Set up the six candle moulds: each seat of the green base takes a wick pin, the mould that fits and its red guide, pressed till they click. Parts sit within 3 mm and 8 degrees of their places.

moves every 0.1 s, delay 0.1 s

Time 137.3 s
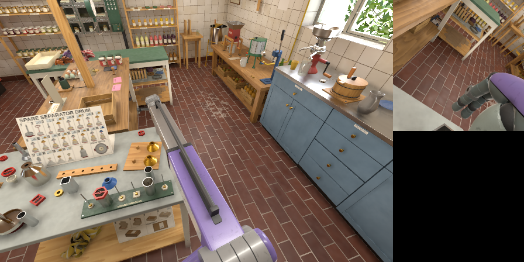C541 R434679477500600499483501599050t515515622i524580623m506580623r491531578l482532570e452628428

hold
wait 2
R500499499
hold
R499499499
hold
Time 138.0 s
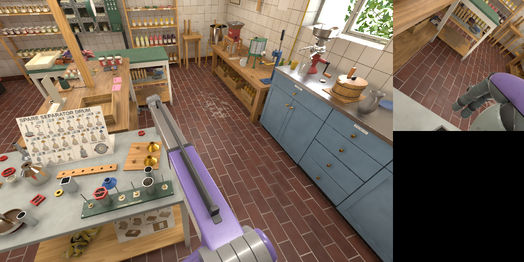C541 R434679478500600500483500599050t515515622i524580623m506580623r491531578l482532570e452628428

R500499499
hold
hold
R503512498
R505524497500501500500
R504528497
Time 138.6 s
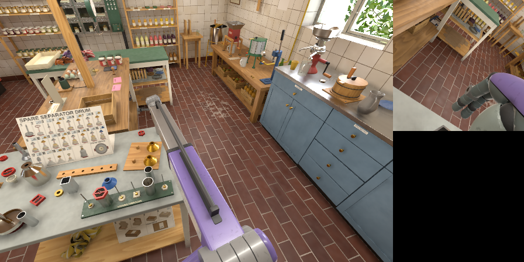C541 R434682477500600500483500599050t515515622i524580623m506580623r491531578l482532570e453632427

R502523498
R501514499
hold
hold
Rt500502500i500499500m500498500
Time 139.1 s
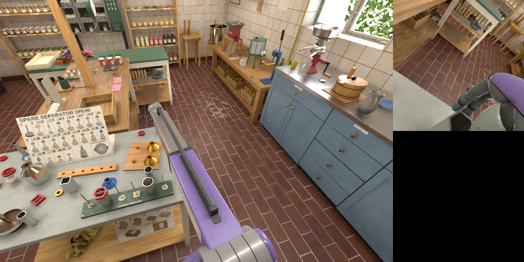C541 R435691477500600500484500599050t515515622i524580623m506580623r491531578l482532570e453638427

Rt500505500i500495500m500495500
Rm500495500
Ri500495500m500495500
Ri500494500m500495500
Ri500494500m500495500
Rt500503500i500494500m500494500
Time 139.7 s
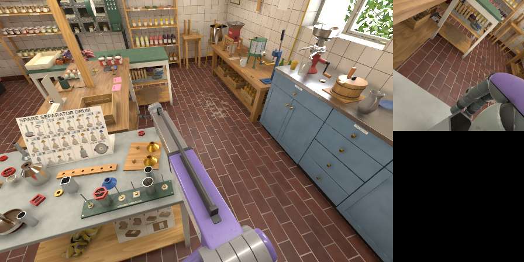C541 R434691477500600500484500599038t515520622i524572623m506573623r491531578l482532570e453638427

Rt500504500i500494500m500495500
Rt500505500m500494500
Rt500506499m500497499
Rt501515496i499493498m500494497r500499496l501500497
Rt502524492i498488497m500490495l502499496
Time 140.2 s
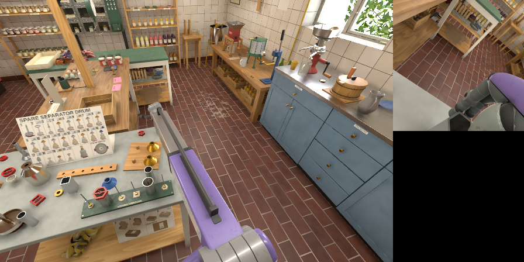C541 R434690477500600500484500599033t515521623i524568623m506568623r491531578l482532570e453638427

R501498499t502525491i498487496m500488495r500499496
R501493499t502525492i498485497m500486496r500499496l502499496
R501487499r500499496l501499496
R501480500r500499496
R501475500t503526492m499487495r500499496l501500496
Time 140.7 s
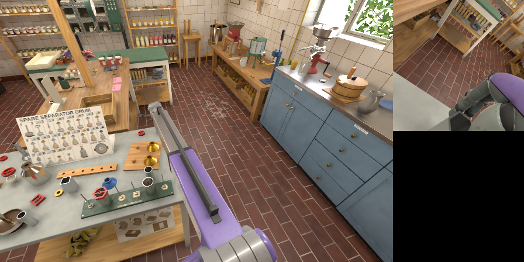C541 R435688476500600500484500599031t515522622i523567623m507568623r492530573l483530564e453634427

R501473500r500499496
R500474499
R500483499r500499496l500500498
hold
R501498500r500500496l500500498
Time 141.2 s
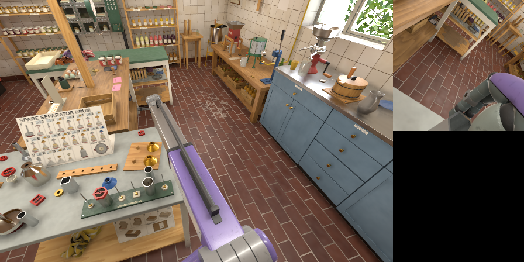C541 R434677477500600500484500599031t515522622i523567623m507567623r492528568l483530559e453626427

hold
hold
Rr500500497l500501499
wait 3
R502491499
R502483500
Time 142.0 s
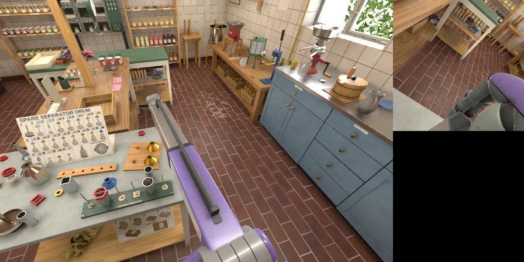C541 R435676477500600500484500599031t515522622i523567623m507567623r492528564l483531556e453625427

R501480500
R500483499
R500489499
hold
hold
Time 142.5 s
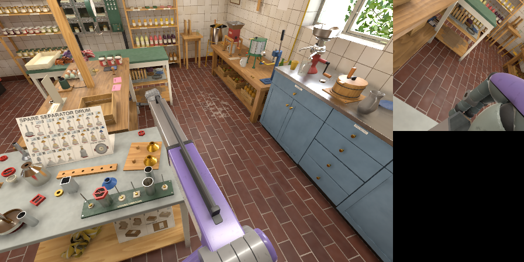C541 R435669477500600500484500599031t515522622i523567623m507567623r492528564l483531556e453620427

hold
B499502500
B494508500
B488518500
B482527500
B477535499
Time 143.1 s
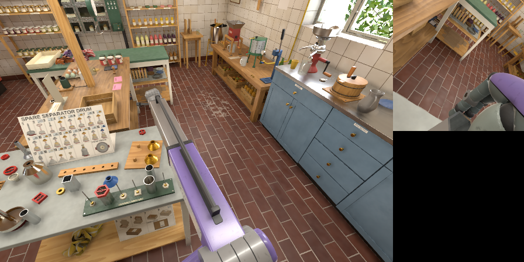C541 R433670473500600499484501599031t515522622i523567623m507567623r492528564l483531556e450619420

R500498498 B473541499
B469547500
B467550500
B467551499
B467550499
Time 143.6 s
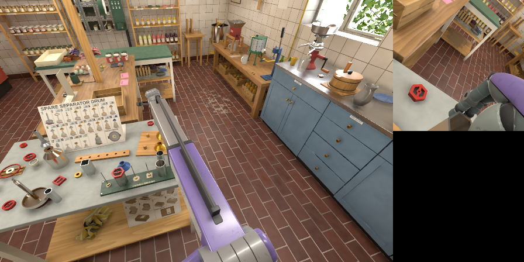C542 R433667468500600500483500598031t515522622i523567623m507567623r492528564l483531556e451618416

B468548500
B471543500
B475538499
B480531500
B485522500
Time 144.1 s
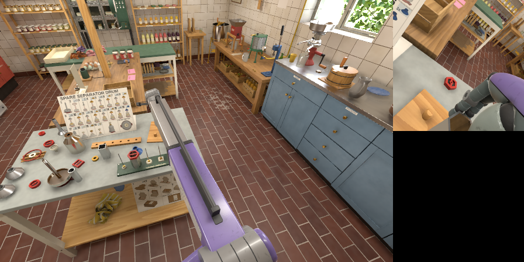C542 R435666475500600500483500599031t515522622i523567623m507567623r492528564l483531556e453617424

B491513500
hold
hold
hold
hold
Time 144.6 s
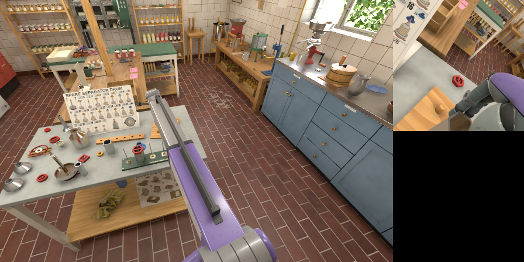C542 R435666476500600500483500599031t515522622i523567623m507567623r492528564l483531556e453616426

hold
hold
hold
R510493492
R521486483500499500500
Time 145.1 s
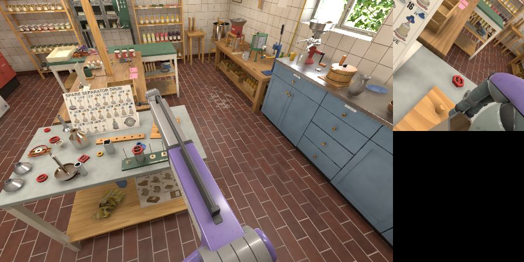C542 R435666474500600500483500599031t515522622i523567623m507567623r492528564l483531556e454616424

R532480474500498500500
R538479470500498500500
R540478467500498500500t504526492i499487497m499487495r500501498l501500501
R540478466499497500500
R540478465
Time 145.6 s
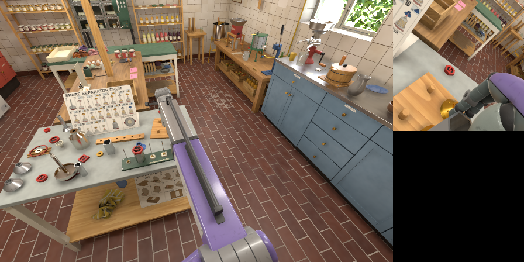C542 R454655459500600500479500598031t516522622i524567623m506567623r492529564l483531556e472607409

R540479465499498500500
R541482463499498500500
R541484462499497500500
R540490461499497499500
R539496463500497499500
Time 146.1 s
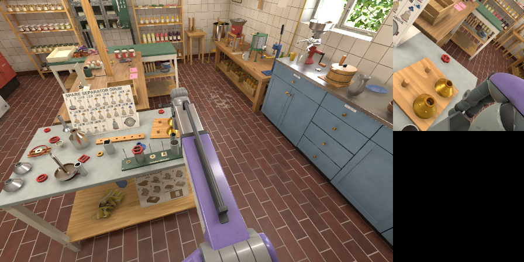C542 R474647440500600500475500597031t517522622i524567623m506567623r492529564l483531556e491601390

R531506470
R522512479499499500500
R510510490
R504504497
hold
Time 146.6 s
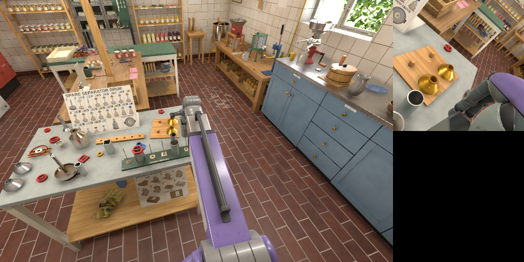C542 R483651431500600499473501596031t517522622i524567623m506567623r492529564l483531556e499604381

hold
Rt501526492
R500503501500499500500
R501510504500498500500
R501518505500498500500
R501525502
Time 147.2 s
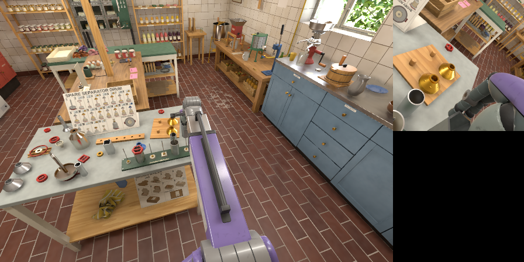C542 R483654432500600499471501596031t516522622i524567623m506567623r492529564l483531556e500607383

R501531500500499500500
R501536499
R500539499
R500540499
R500535500
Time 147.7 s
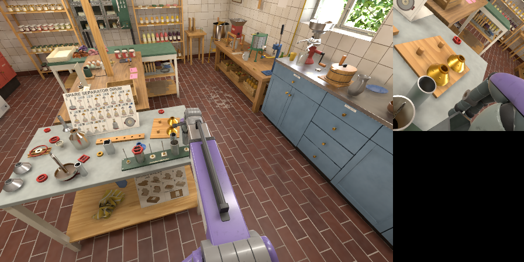C542 R483672432500600499470501595031t516522622i524567623m506567623r492529564l483531556e500623383

R501526500
R501517499
R501513499
R500509499
hold
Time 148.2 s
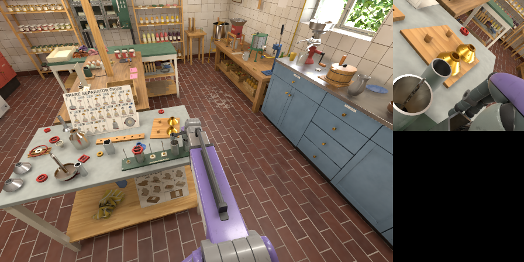C542 R483684433500600499470501595031t516522622i524567623m506567623r492529564l483531556e500631383

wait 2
Rt502520495i499490498m499490497r500500499
Rt501507499i500497500m500497499r500500499
Rt500499500i500501500m500501500r499500500l500500499
Rr499500500l500500499
Ri500501500m500501500r500500499l500500501
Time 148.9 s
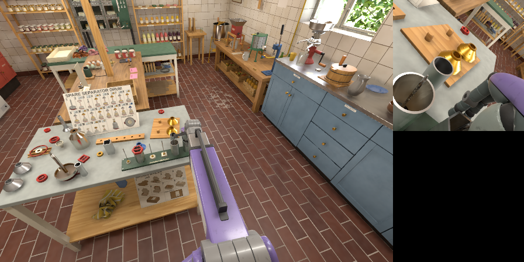C542 R483684433500600499470501595034t515520622i524569624m506569623r492529564l483531555e500631383

Rt500499500m500501500r501500500l500500501
Rt500497500i500504500m500503500
Rt500494500i499509499m500508500r500500503l500500502
Rt500496499i499508499r499500503l500500508
Rt500499500i500504499m500504500r499501509l500500510
Rt500503500m500501499r499501506
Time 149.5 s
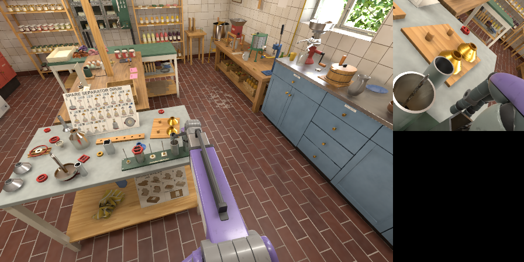C542 R483684432500600499470501595047t515515622i524577624m506577623r492529567l482531560e500631383

Rr499501504l500501506
R501497500r499501503l500501506
R501484498500501500500r500501503l500501505
R501472496501502500500r500501503l500501502
R501477497r500501502l500501502
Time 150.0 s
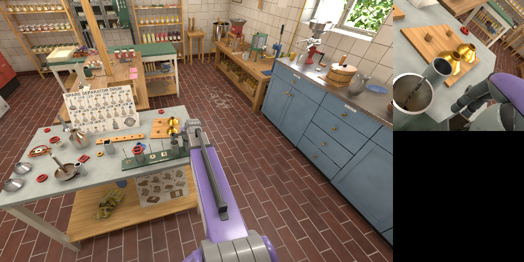C542 R483680432500600499471501596044t515518622i524577623m506577623r492531576l482531569e500627382

hold
R501498500
Rt500502500i499498500m500499500
Rt500505500i499495500m500496500
Rt500508500i500492500m500492500
